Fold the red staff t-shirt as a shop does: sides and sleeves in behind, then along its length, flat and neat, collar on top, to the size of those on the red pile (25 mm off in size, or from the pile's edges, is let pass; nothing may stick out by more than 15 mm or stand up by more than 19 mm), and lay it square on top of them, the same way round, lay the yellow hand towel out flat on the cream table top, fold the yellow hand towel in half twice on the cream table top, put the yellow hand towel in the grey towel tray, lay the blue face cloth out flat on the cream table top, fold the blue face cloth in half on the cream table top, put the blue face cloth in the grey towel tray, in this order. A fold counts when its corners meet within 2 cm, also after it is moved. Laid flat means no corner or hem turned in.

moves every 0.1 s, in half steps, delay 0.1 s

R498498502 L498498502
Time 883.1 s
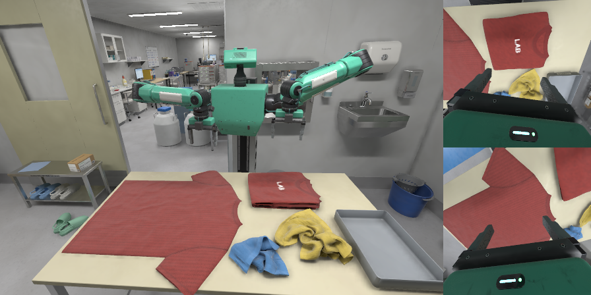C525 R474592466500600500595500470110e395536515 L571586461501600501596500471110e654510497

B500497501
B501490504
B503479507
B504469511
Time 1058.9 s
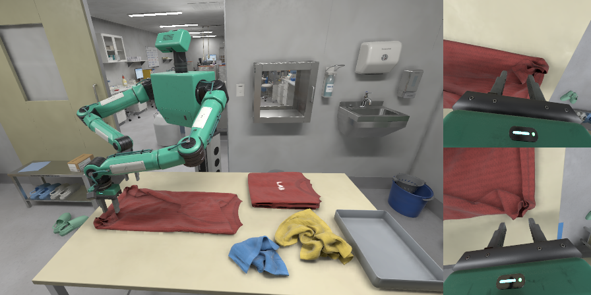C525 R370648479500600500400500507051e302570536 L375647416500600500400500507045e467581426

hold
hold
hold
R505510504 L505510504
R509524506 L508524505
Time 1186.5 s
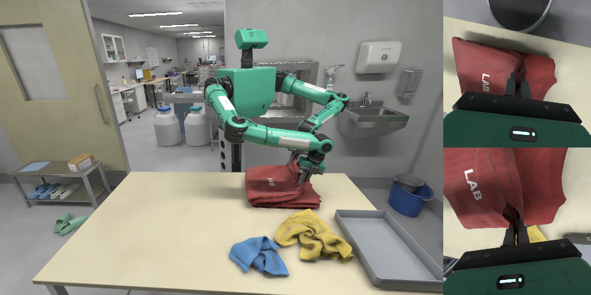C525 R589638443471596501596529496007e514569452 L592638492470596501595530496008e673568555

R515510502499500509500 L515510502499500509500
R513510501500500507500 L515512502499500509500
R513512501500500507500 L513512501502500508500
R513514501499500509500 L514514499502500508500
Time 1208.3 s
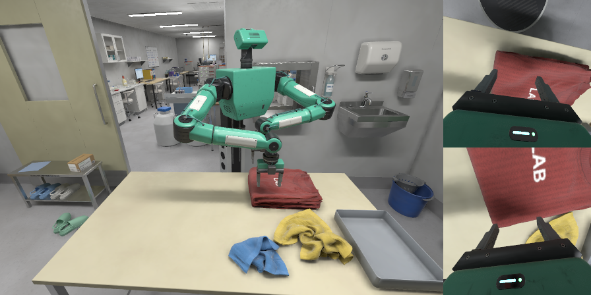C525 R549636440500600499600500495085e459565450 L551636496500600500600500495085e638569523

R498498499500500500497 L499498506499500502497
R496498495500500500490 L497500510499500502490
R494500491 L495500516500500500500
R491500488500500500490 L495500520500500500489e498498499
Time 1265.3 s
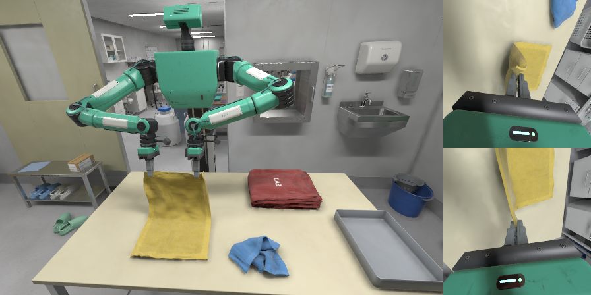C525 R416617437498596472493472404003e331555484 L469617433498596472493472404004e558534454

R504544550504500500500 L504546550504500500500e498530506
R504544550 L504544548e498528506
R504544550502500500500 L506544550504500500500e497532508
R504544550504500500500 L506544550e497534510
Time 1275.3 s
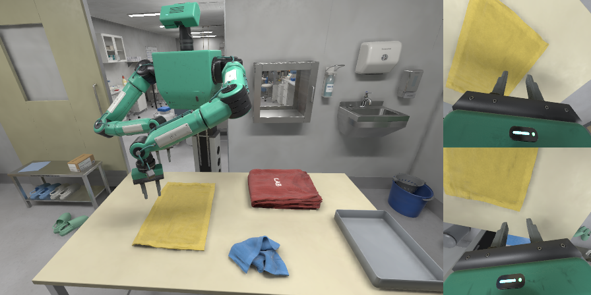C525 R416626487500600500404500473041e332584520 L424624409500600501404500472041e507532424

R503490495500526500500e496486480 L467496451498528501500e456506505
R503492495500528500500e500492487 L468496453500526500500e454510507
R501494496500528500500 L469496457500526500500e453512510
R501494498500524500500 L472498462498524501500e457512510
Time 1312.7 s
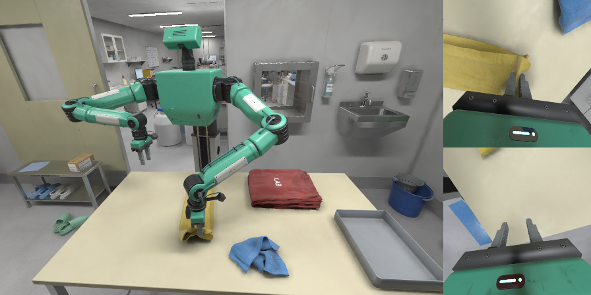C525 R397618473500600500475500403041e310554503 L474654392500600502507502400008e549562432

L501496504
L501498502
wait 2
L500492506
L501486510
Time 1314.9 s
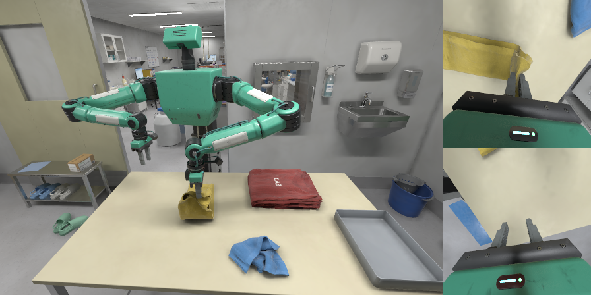C525 R397618473500600500475500403041e310554503 L472628418500600500502500400008e561550435

L497474538e499486498
L497476538500502500500
L497476538
L498478536500502500500
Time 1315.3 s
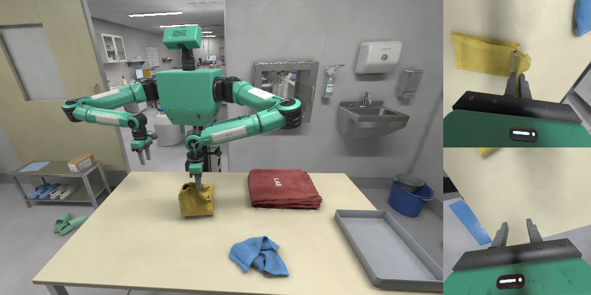C525 R397618473500600500475500403041e310554503 L471623426500600500501500400008e561548435

L498486528
L497492518500502500500
L498496509
hold
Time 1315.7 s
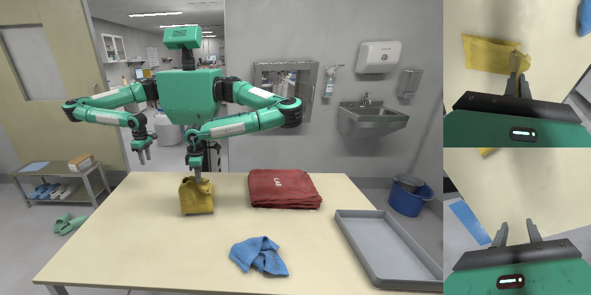C525 R397617473500600500475500403041e310554503 L471620431500600499500499400008e562547435

hold
hold
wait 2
L500500506
L501502510
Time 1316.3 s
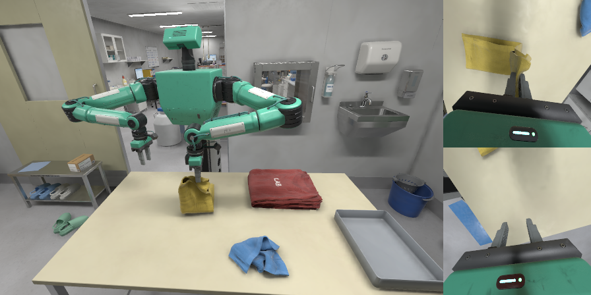C525 R397618473500600500475500403041e310554503 L471620431500600500500500400008e562547435

L501504516498502499500
L498508521496502499500
L498514528
L499516532496502501500
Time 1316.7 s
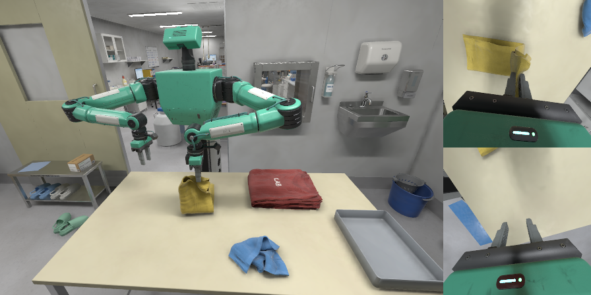C525 R397618473500600500475500403041e310554503 L470622435501600498499498400008e561549435

L499518534
L499520534496502499500
L499520534494500500500
L497520532494500500500
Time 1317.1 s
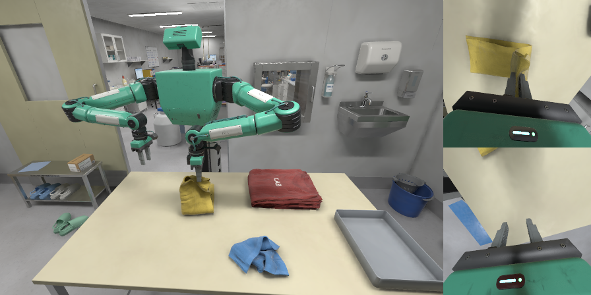C525 R397618473500600500475500403041e310554503 L470626442500600495498495400008e560553435

L499522532494502500500e488512495
L501522531
L499522532496500501500
L499522532494500500500
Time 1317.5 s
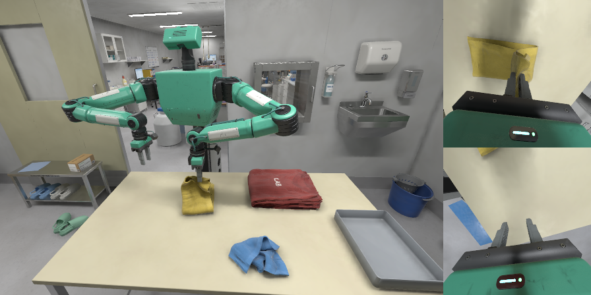C525 R397618473500600500475500403041e310554503 L470631448500600492497492400008e558555434

L500522529494500500500
L500524529494500500500
L500524529494500500500
L500524529494500502500
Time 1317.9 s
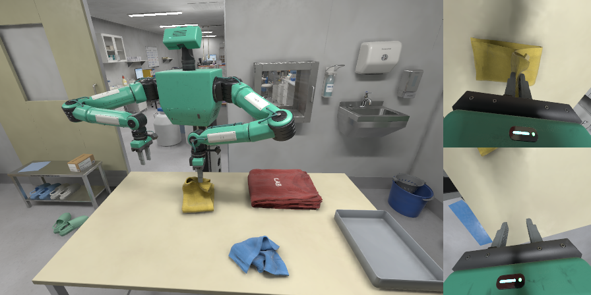C525 R397618473500600500475500403041e310554503 L470636454500599488498488401008e555560434

L500524529494500502500
L500524529494500500500
L500524529494500500500
L500524529494500500500
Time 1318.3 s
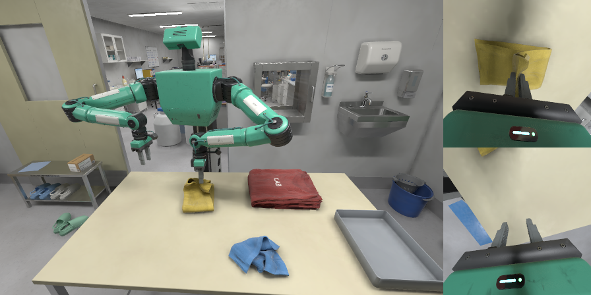C525 R397618473500600500475500403041e310554503 L470642460500599483498483401008e552566434

L500524529494500500500
L500524529494500500500
L500524529494500500500e480524502
L500524529492500500500e478526502
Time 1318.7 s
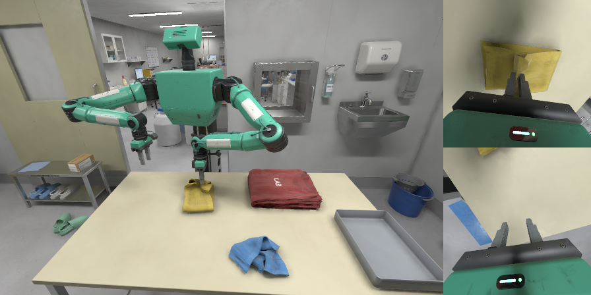C525 R397618473500600500475500403041e310554503 L469648467500598478498478402008e547574435

L500524529492500500500
L502524527492500500500
L502526527494502500500
L499526525494500500500
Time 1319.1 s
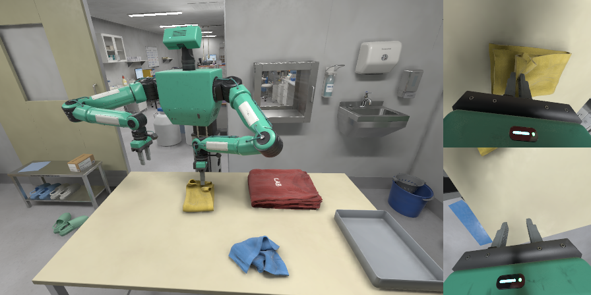C525 R397618473500600500475500403041e310554503 L469653472500596473498473404008e544580436

L500524523494500500500
L499518519
L500512513498500501500
L500508508498500501500
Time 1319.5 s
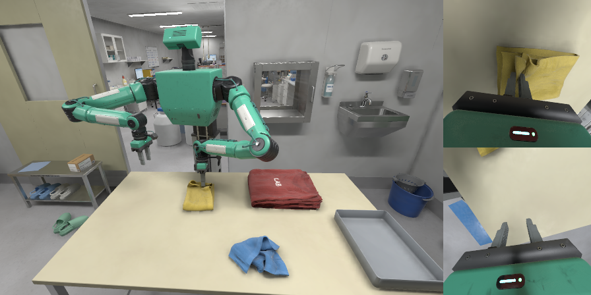C525 R397618473500600500475500403041e310554503 L469658476500595470498470405008e541586438

L502504506
hold
hold
L501500504511500501506
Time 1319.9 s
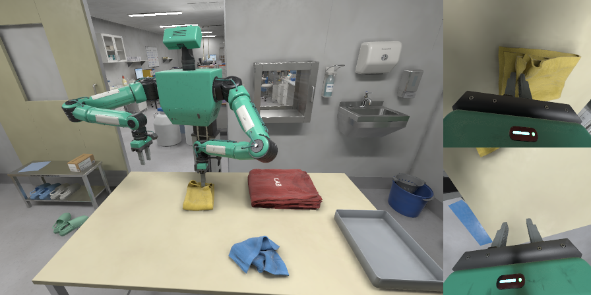C525 R397618473500600500475500403041e310554503 L469659477500595469498469405008e540587439

L502498506519500501514
L502498508523500500500
L501498510527500500508e521472492
L500498513527500500500
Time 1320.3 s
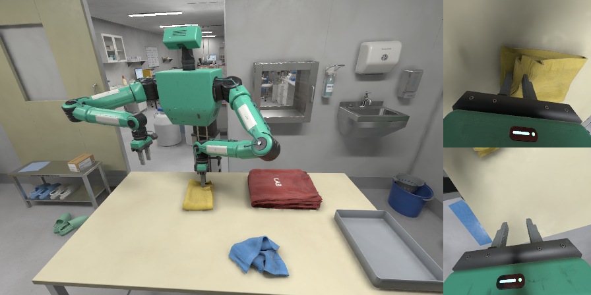C525 R397618473500600500475500403041e310554503 L469659479500599483498483402030e545583438

L500498513525500499500
L501500516519500501500
L501502518511500501500
L502502520
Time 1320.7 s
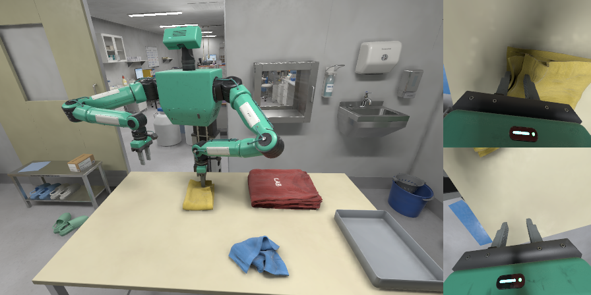C525 R397618473500600500475500403041e310554503 L469659481500600498498498400030e547581438

L501500525502500499500
L502498527
L502498527
L500496523
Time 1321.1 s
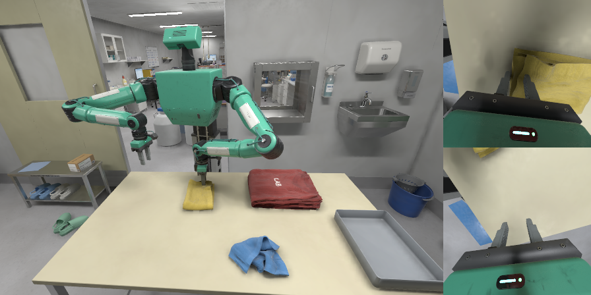C525 R397618473500600500475500403041e310554503 L469660486500600501498501400030e546583439

L501490518
L501478512
L502464506500500500492
L501452496
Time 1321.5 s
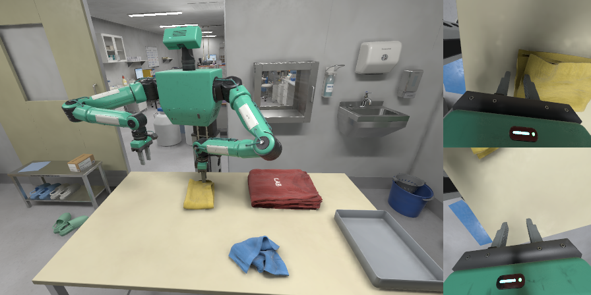C525 R397618473500600500475500403041e310554503 L470657489500600500498500400030e545584439

L500442487500500500488e501462481
L499442484
L499452484
L499472490
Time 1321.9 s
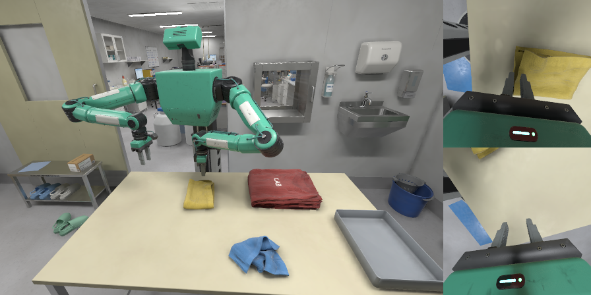C525 R397618473500600500475500403041e310554503 L470646487500600501498501400014e545578436

hold
hold
hold
hold
L506500486
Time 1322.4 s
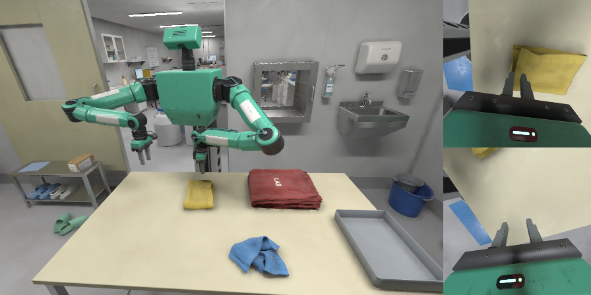C525 R397618473500600500475500403041e310554503 L469642486500600501498501400014e546575435

L509502468
L514506454
L516510447
L517514443
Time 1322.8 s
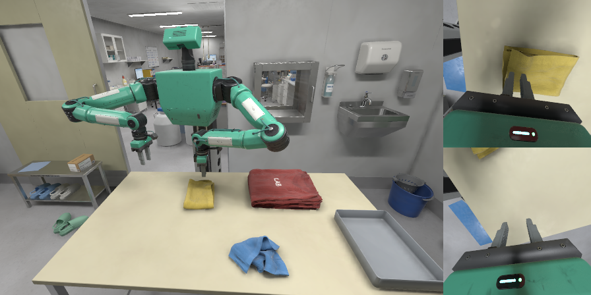C525 R397618473500600500475500403041e310554503 L472643478500600501498501400014e551572436

L515518446
L515526450
L514536456e516490506
L511546466
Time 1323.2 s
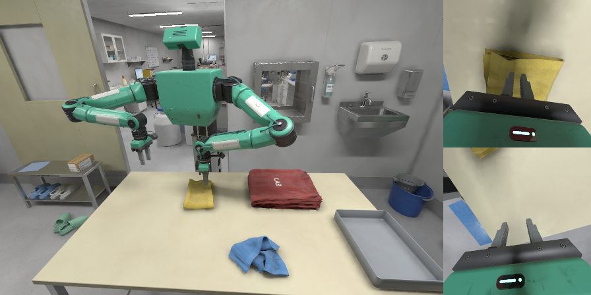C525 R397618473500600500475500403041e310554503 L475649466500600501498501400014e559568438

L507550475
L505546488
L503536495
L500520500
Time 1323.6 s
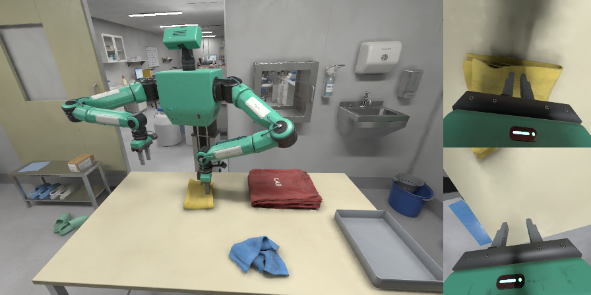C525 R397618473500600500475500403041e310554503 L476659461500600501498501400014e560570439

hold
L501500502
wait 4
L501502502
hold
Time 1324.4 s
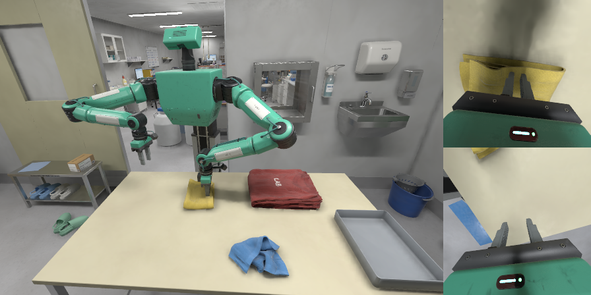C525 R397618473500600500475500403041e310554503 L476661461500600501498501400014e559571439

L501500502
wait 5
L501502502
hold
hold
L500500506500500500508
L500500508500500500516
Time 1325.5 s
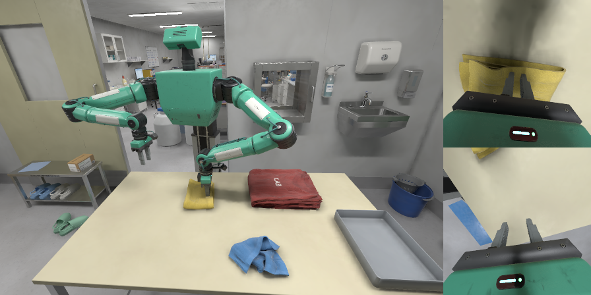C525 R397618473500600500475500403041e310554503 L476661461500600501498501400014e559571439

L501500510
L501502512500500500508
L500502515
L500500513500500500508
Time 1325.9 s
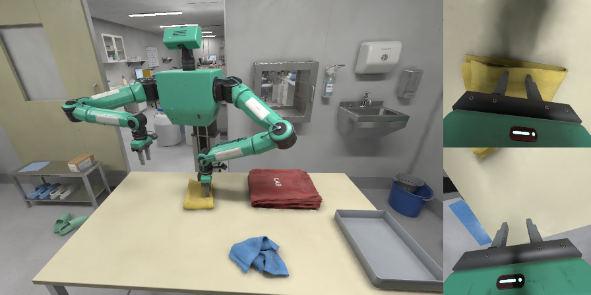C525 R397618473500600500475500403041e310554503 L476661462500600501498501400037e559572440

L501500512
L501502512500500500508
L500502515
L500502513502500499508
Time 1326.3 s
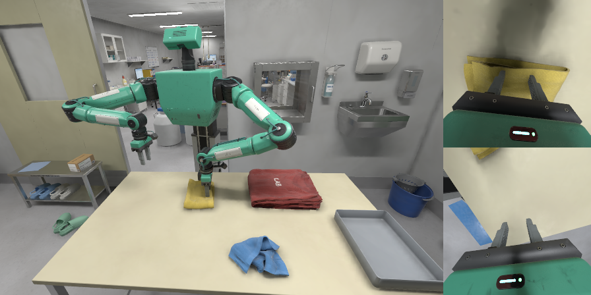C525 R397618473500600500475500403041e310554503 L476661464500600500498500400052e559572440

L501502512
L501500512500500500509
L502502514
L502502514500502500508
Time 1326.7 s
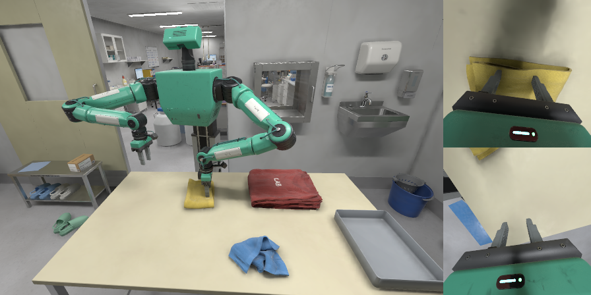C525 R397618473500600500475500403041e310554503 L476661466500600501498501400069e559573440

L502502514
L501502512502500499508
L500502515
L502502514500500500508
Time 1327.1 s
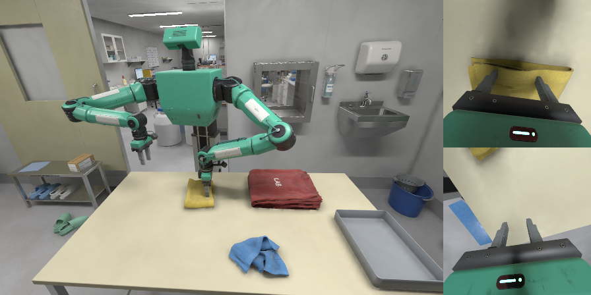C525 R397618473500600500475500403041e310554503 L476661468500600501497501400084e559574440

L502502514
L501500512
hold
hold
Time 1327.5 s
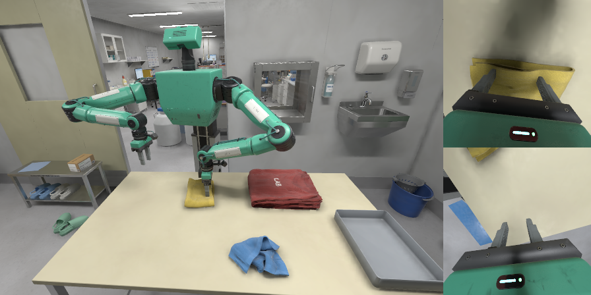C525 R397618473500600500475500403041e310554503 L476661470499600501497501400091e559575441

hold
L502484506499500498500
L501466510
L499462525
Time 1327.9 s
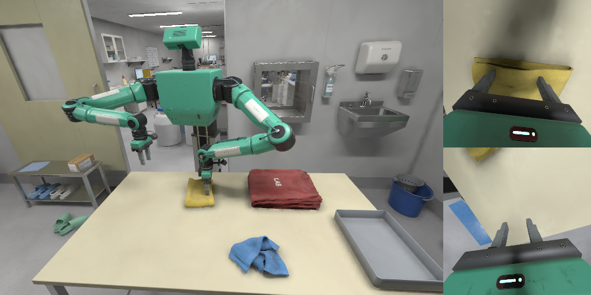C525 R397618473500600500475500403041e310554503 L476658471500600500497500400092e559574440

L495466541e485498492
L494476552
L493484556
L495492554
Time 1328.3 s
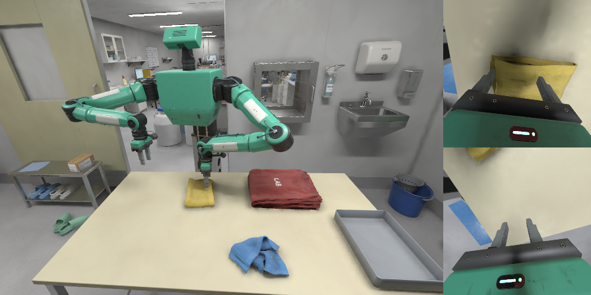C525 R397618473500600500475500403041e310554503 L475652479500600500497500400092e556574439

L496496543
L498498528
hold
hold
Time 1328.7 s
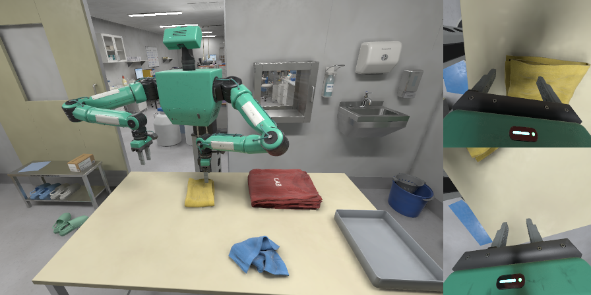C525 R397618473500600500475500403041e310554503 L475652487500600500497500400092e552580440

hold
hold
L502500487500498500489
L502500472502498499470
L503502462
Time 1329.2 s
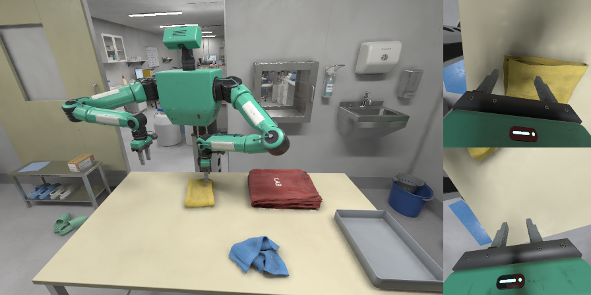C525 R397618473500600500475500403041e310554503 L475652485500600501498501400070e553579440

L504504457502498501476
L506508455504498501500
L506512455504498499476e516476497
L506520463502498499500e510484499
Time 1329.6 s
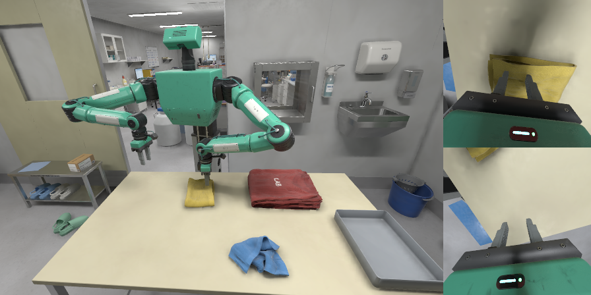C525 R397618473500600500475500403041e310554503 L476653475500600504499504400028e558574440

L506530471502498501497e507494502
L503532482e503504503
L502528491
L499516498
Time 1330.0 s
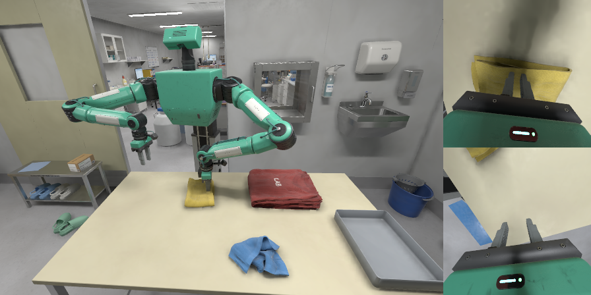C525 R397618473500600500475500403041e310554503 L476660469500600505500505400014e559572440

L501506502
hold
hold
L500502506498500499508
L500500508498500499516
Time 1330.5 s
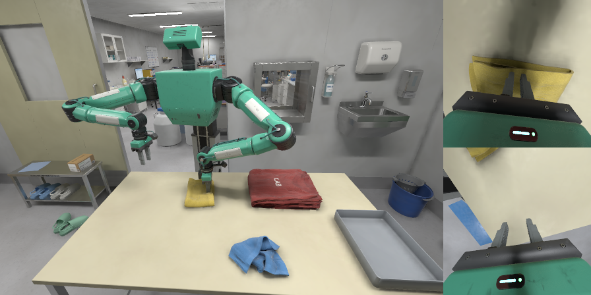C525 R397618473500600500475500403041e310554503 L476661469500600505500505400018e559574440

L501500510498500501500
L501502510498500501508
L501502512
L501502512498500499508
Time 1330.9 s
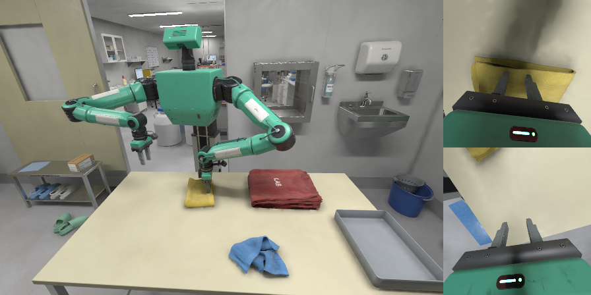C525 R397618473500600500475500403041e310554503 L476661470500600504500504400037e559574440

L502502514
L502502514500500500508
L502502514
L501502512500500500508
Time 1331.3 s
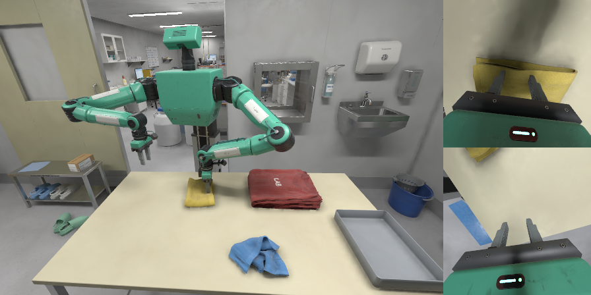C525 R397618473500600500475500403041e310554503 L476661472500600502500502400052e558575441

L501502512
L501502512500500500509
L502502514
L502502514500500500508
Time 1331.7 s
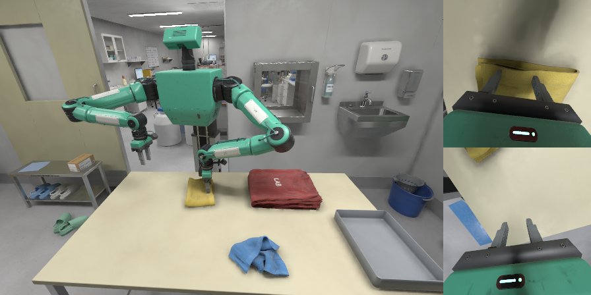C525 R397618473500600500475500403041e310554503 L476661474500600502500502400069e558576441

L502502514
L501502512499500498508
L500502515
L500502515500500500508
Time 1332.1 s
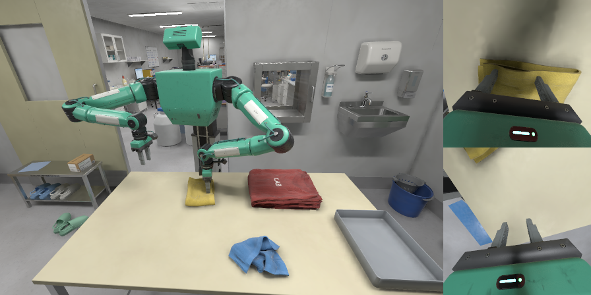C525 R397618473500600500475500403041e310554503 L476661476500600501500501400084e557578441

L502502514
L501502512
hold
L502502506498500501500
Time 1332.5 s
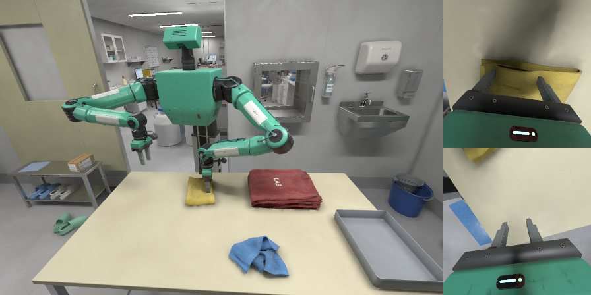C525 R397618473500600500475500403041e310554503 L476661478500600501500501400091e557579442

hold
hold
hold
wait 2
L501484502
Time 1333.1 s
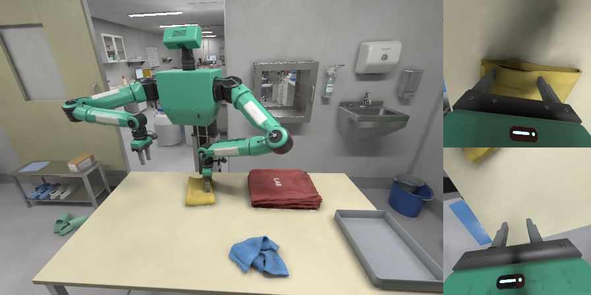C525 R397618473500600500475500403041e310554503 L476661478500600500501500400091e557579442

L499464498499500498490
L494454487506498500490
L487454470515496500483
L482466453516496499500e503456482
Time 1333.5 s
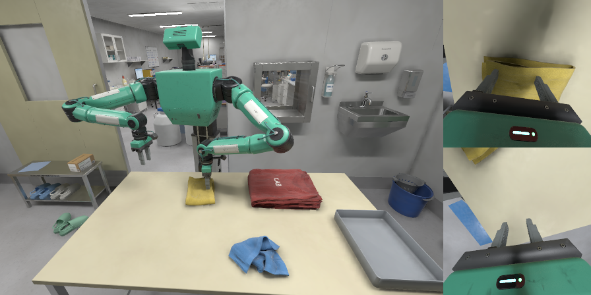C525 R397618473500600500475500403041e310554503 L476655477500600502501502400081e558575441

L478478440515496500489e499462484
R501500502 L479486435513496500500e496470487
L479488433513496500495
L480492433511498501500
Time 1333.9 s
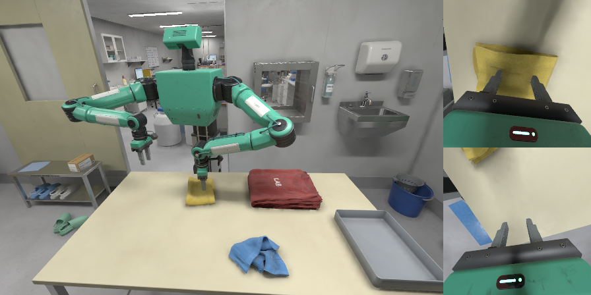C525 R397618473500600500475500403041e310554503 L471649462500599515505515401060e557566437

L481494435509498502496
L484496444506498500500
L486496458504500501500
L492498479502500501500
